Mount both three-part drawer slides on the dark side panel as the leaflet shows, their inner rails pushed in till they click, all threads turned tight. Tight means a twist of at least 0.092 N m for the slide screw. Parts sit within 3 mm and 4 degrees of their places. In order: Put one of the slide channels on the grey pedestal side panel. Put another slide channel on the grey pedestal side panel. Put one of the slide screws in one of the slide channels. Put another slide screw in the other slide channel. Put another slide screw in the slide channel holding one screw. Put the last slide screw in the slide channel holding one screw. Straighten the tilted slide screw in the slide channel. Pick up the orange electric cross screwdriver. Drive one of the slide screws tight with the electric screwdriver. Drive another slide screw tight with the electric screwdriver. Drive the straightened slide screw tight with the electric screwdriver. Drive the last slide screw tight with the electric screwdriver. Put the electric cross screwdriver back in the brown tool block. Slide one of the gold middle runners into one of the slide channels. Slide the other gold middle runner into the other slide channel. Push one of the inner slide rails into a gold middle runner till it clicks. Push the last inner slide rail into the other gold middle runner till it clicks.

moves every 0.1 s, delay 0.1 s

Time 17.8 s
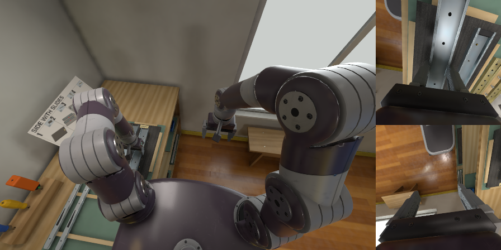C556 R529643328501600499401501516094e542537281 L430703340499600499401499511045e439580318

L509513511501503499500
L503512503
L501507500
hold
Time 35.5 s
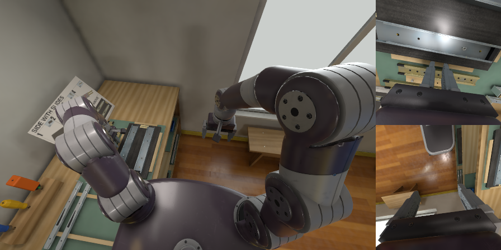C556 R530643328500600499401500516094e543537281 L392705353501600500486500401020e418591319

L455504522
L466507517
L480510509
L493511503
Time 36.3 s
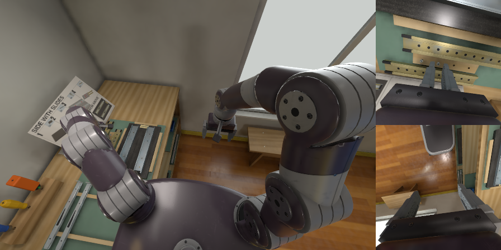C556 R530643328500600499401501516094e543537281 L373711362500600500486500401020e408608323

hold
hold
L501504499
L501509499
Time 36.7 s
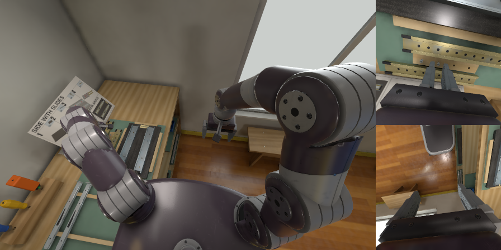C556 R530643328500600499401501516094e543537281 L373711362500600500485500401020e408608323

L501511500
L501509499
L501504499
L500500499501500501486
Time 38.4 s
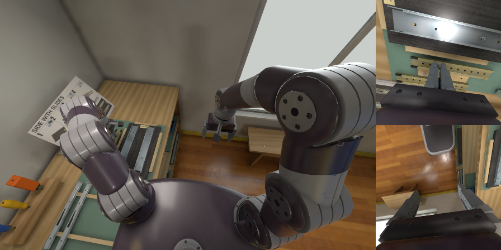C556 R530643328501600499401501516094e543537281 L393704362499600501485501401008e417594323

L567500497
L566500497e537490504
L564499497e537493501
L556500497
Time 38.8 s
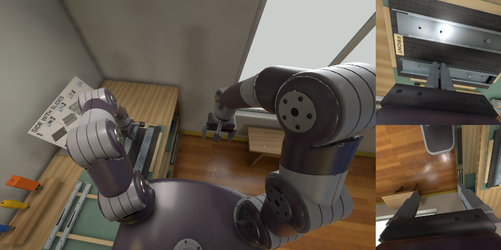C557 R530643328501600499401501516094e543537281 L421703361499600500485500401008e433588326

L545501498
L528506499
L513509499
L504507499
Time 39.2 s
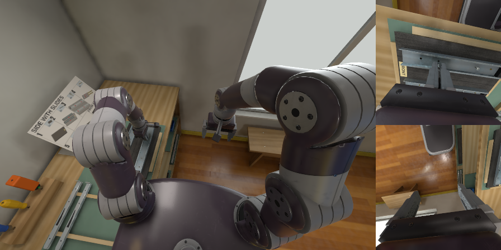C556 R529643328500600499401501515094e542537281 L436705361499600500485500401008e444586327

hold
hold
hold
L499501499
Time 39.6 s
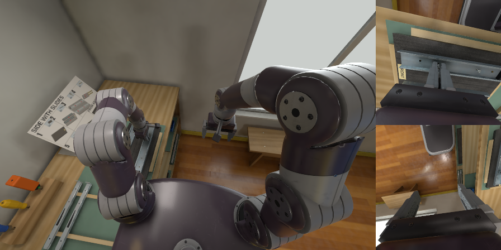C556 R529643328500600499401501516094e543537281 L437706361500600500485500401008e444588327

L498503499
hold
L500500499
L500501498
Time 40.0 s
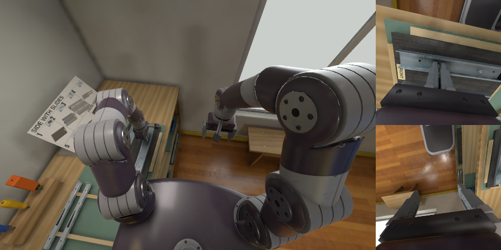C557 R530643328500600499401501516094e543537281 L436707361500600500485500401008e444589327

L500502498
L500503499
L501504500
L501504499
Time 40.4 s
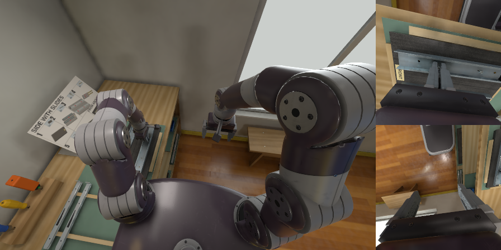C556 R529643328500600499401501516094e543537281 L436709361500600500485500401008e443590328

L501503499
hold
L500499499
hold
hold
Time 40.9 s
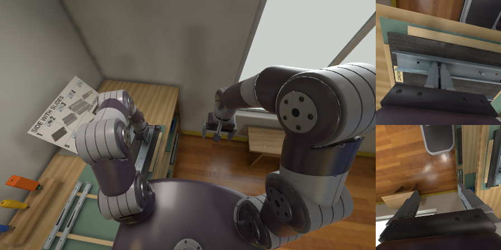C556 R529643328500600499401501516094e543537281 L436710360500600500485500401008e443591328

L501499499500500500512
hold
hold
hold
L500498499
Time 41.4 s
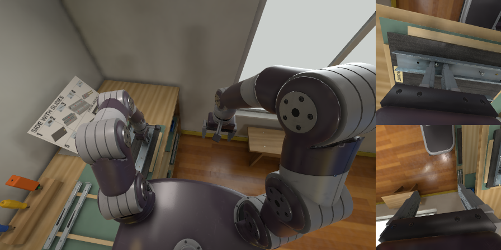C556 R529643328500600499401501516094e543537281 L436710360500600500485500401020e443591328

L500494499
L499488499
L493484501
L484483502
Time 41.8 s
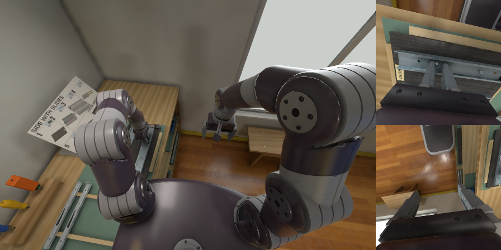C557 R529643328500600499401501516094e543537281 L436708360500600500485500401020e443589327

L468489506
L452497510
L444502511500500500500
L441502511
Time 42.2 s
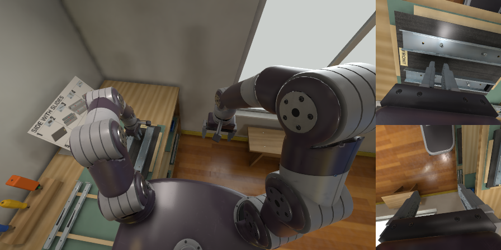C556 R529643328500600499401500516094e542537281 L422704364500600500485500401020e435588327

L440501511
L441501511
L442501511
L445502510
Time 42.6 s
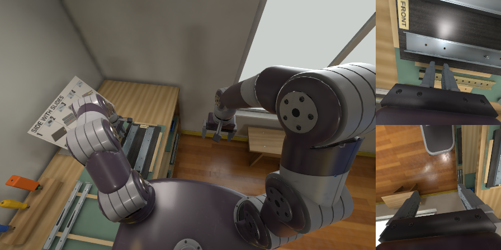C556 R530643328500600499401500516094e543537281 L397705369501600500485500401020e421597327

L454505508
L465508506
L481510503e489519502
L494510501
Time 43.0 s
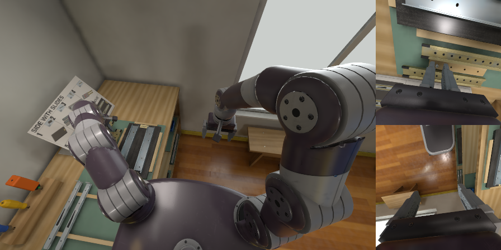C557 R530643328500600499401500516094e543537281 L377707373501600499485500401020e411610327

L500506500
hold
hold
hold
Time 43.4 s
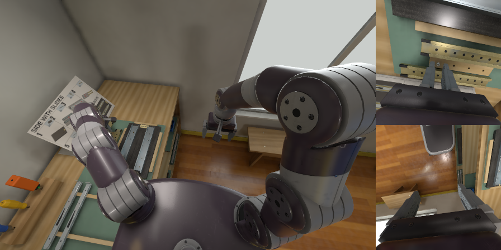C557 R530643328500600499401501516094e543537280 L375710373500600500485500401020e410613328

L500504499
L500509499
L500510499
L501509499
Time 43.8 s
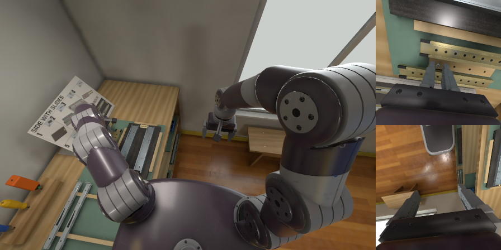C556 R530643328500600499401501516094e543537281 L375712374500600500485500401020e410615328

hold
L501500499501500500486
hold
hold
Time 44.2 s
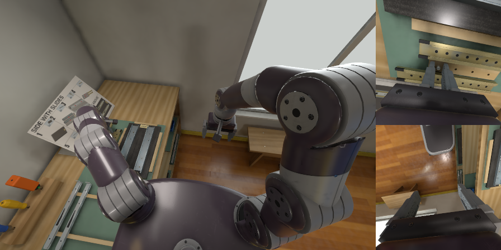C557 R530643328500600499401501516094e543537280 L375715374500600500485500401009e410618328

hold
L501498499
L501493499
L501486499
L501477499
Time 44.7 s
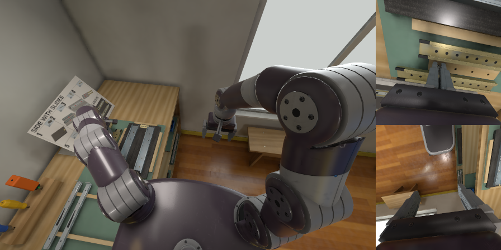C557 R530643328500600499401501516094e543537280 L375714374500600501485501401008e410617328

L505471498
L523476493
L542485488
L555493486
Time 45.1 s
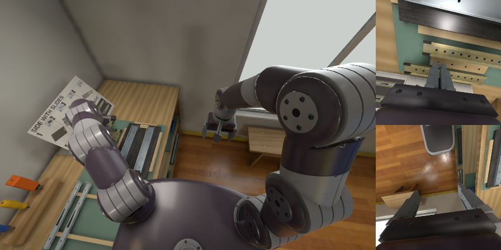C557 R530643328501600499401501516094e543537281 L379705373500600501485501401008e412604328

L559497485
L554499485
L544500488
L528505492
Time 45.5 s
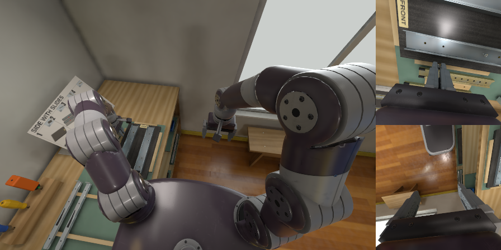C556 R530643328500600499401501516094e543537281 L402703367499600501485501401008e423591328

L513508496
L505506498
hold
hold
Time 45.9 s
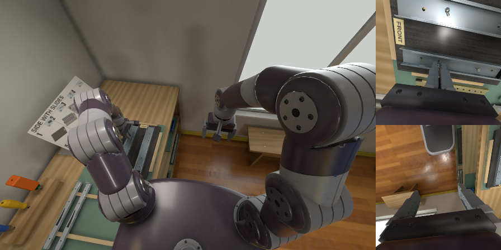C556 R530643328500600499401501516094e543537281 L409706365500600500485500401008e427591328

L501499499
hold
L501501499
L501503499
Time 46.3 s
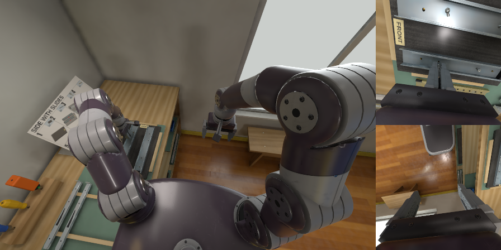C556 R530643328500600499401501516094e543537281 L409706365500600501485501401008e427591329

L501505499
L502504499
L502502499
hold
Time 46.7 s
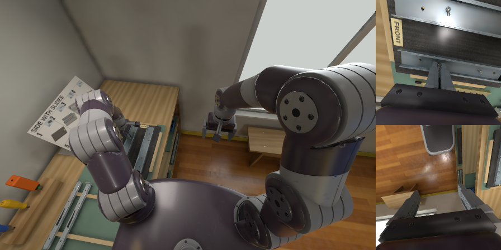C557 R530643328500600499401501516094e543537281 L410708365500600500485501401008e427593329

L500500499
L500502499
L501503499
L501503499
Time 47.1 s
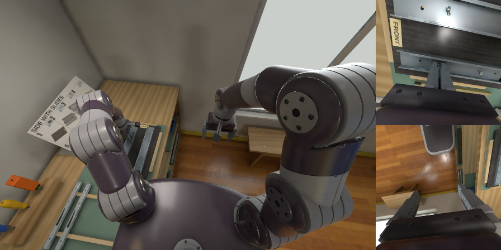C556 R530643328500600499401501516094e543537281 L410709365500600500485501401008e427594329

L501503499
L501503499
hold
hold
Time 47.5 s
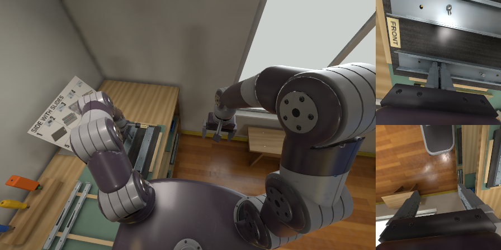C556 R530643328500600499401501516094e543537281 L410711365500600500485500401008e426595330

L500499499
hold
L500499499500500501512
hold
hold
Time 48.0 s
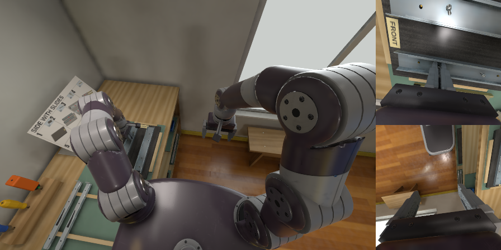C556 R529643328500600499401501516094e543537281 L410711365500600500485500401013e426595330

hold
L501498499
L501493499
L503488499
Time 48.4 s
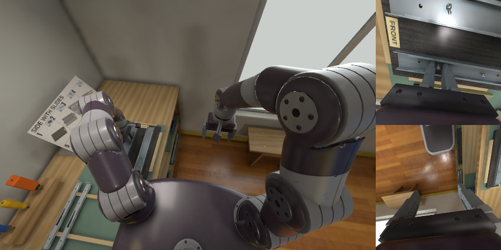C557 R530643328500600499401501516094e543537281 L410711364500600500485500401020e427595330

L509484498
L519483496
L535490494
L548498492
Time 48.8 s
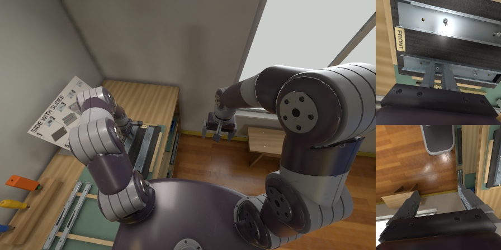C556 R530643328501600499401501516094e543537281 L416705364499600501485501401020e430589329

L548501492
L541502494
L528503496500499499500
L515503496
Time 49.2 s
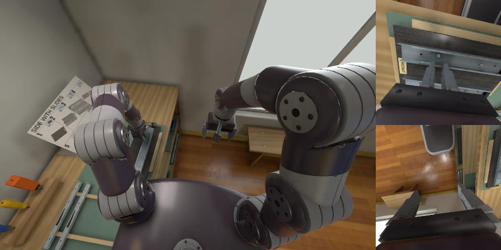C556 R529643328500600499401501516094e542537281 L434705361499600500485500401020e441586330

L507501498
hold
hold
hold
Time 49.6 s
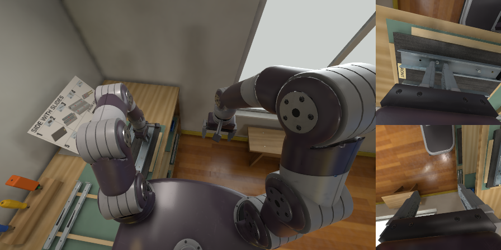C556 R529643328500600499401501516094e543537281 L437706361500600500486500401020e443586330

L501503500
L502506501
L502507501
L502506500
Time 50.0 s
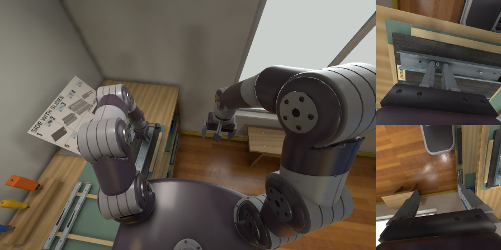C556 R529643328500600499401501516094e543537281 L437708361500600500486500401020e443588331

L501506498
L501505499500501500500
L500502499
L500500499500500500500
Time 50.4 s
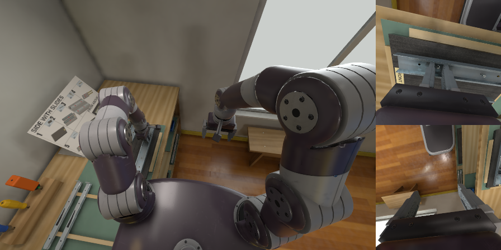C556 R529643328500600499401501516094e543537281 L437711361500600500485500401020e443590332

hold
L501499499500500500486
hold
hold
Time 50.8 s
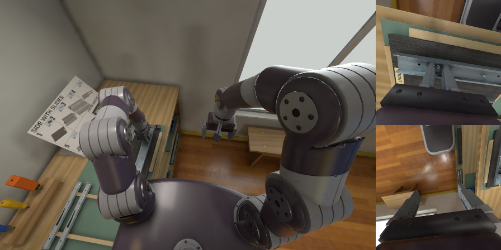C556 R529643328500600499401501516094e543537281 L437711361500600500485500401009e443591332

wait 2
L500499498
L500498497
hold
L501499498
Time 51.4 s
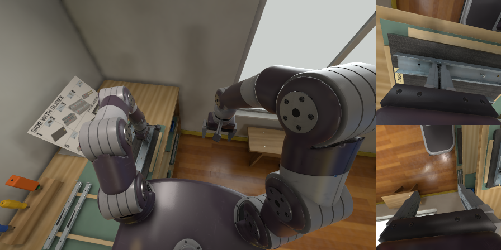C557 R529643328500600499401501516094e543537281 L437711361500600500485500401008e443590331

hold
hold
L501498498
L501497498
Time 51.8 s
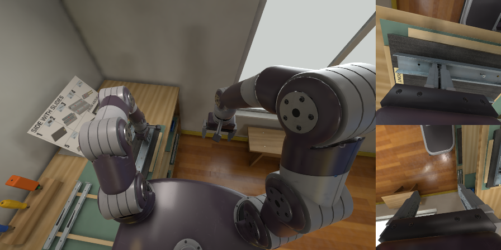C557 R529643328500600499401501516094e543537280 L437711361500600500485500401008e443590331

L502497499
L502497499
L502497499
hold
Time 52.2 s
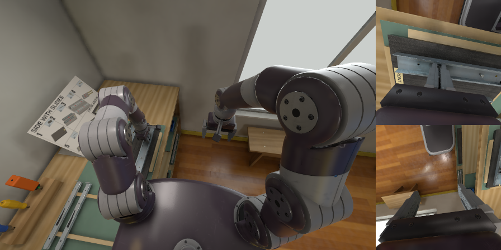C557 R529643328500600499401501516094e543537281 L438710360500600500485500401008e444590331

hold
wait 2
L500500499
L500501499
hold
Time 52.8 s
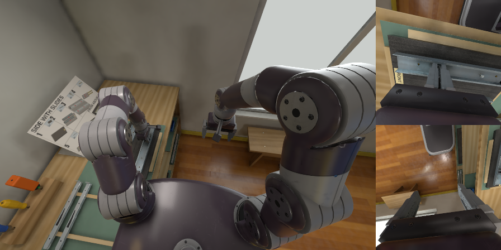C556 R529643328500600499401501516094e543537281 L438711360500600500485500401008e444590331

L501500499
hold
hold
hold
hold
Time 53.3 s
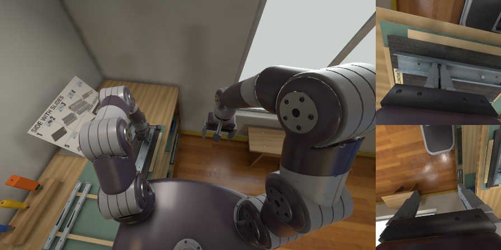C556 R529643328500600499401501516094e543537281 L438711360500600500485500401008e444590331

L499499499
hold
L498499499
hold
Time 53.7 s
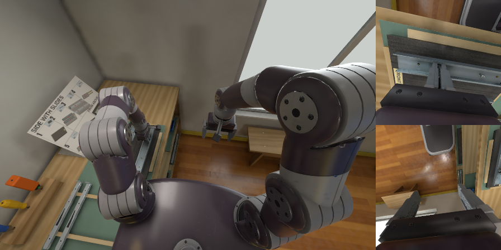C556 R529643328500600499401501516094e543537281 L438711360500600500485500401008e443590331

L497499500
L497499500
L497500500
L497500500
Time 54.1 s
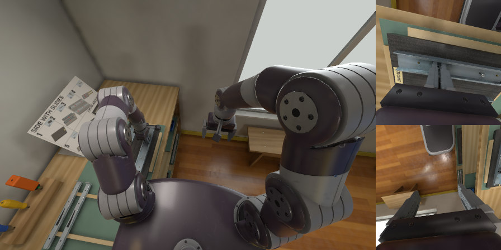C556 R529643328500600499401500516094e542537281 L437711361500600500485500401008e443590332

hold
hold
hold
L501499499
L502499498
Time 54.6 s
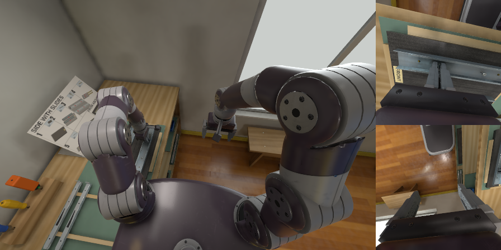C556 R529643328500600499401501516094e542537281 L436711361500600500485500401008e442590331

L502499498
L502499499
L502499499
L502499499
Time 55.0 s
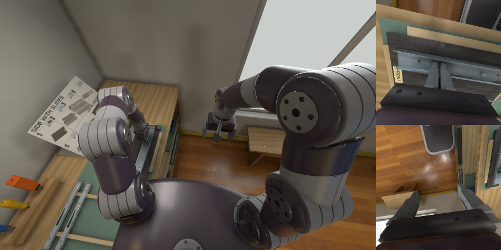C556 R530643328500600499401501516094e543537281 L437711360500600500485500401008e443590331

hold
hold
L502500499
hold
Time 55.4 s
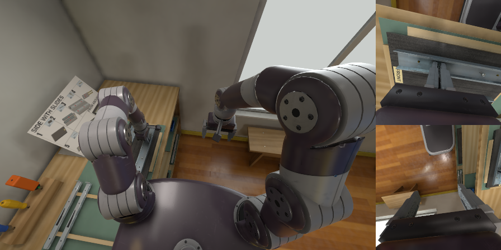C556 R530643328500600499401501516094e543537281 L437711361500600500485500401008e443590331

L503500499
hold
L503501498
L503501498
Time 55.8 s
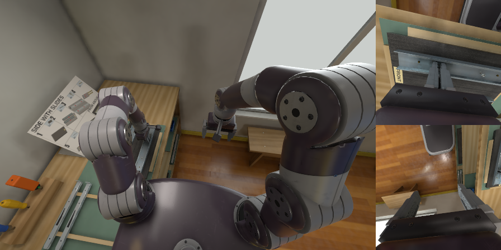C556 R530643328500600499401501516094e543537281 L437711361499600500485500401008e444590332

L504501498
hold
L503501498
hold
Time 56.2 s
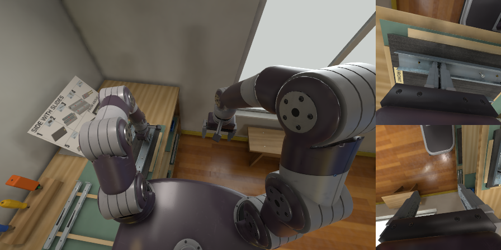C556 R530643328500600499401501516094e543537281 L438711361499600500485500401008e444590332

hold
hold
L502501498500500501500
L502501498500500503500
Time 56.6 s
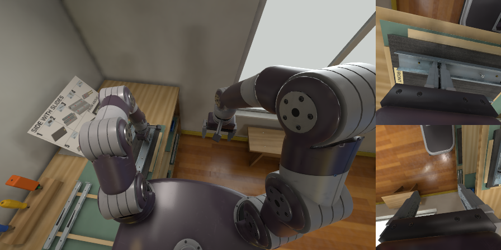C556 R530643328500600499401501516094e543537281 L438711361499600500485500401008e444590332

L501500499501500505500
L501499499501500506500
L502499499501500506500
L502498499501500505500
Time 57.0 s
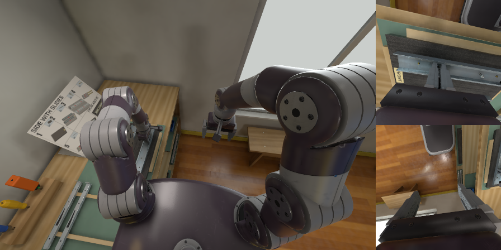C557 R529643328500600499401501516094e543537281 L438711360492600501485499401008e447590331

L502498499501500505500
L501498499501500504500
L501498499501500502500
L502499499
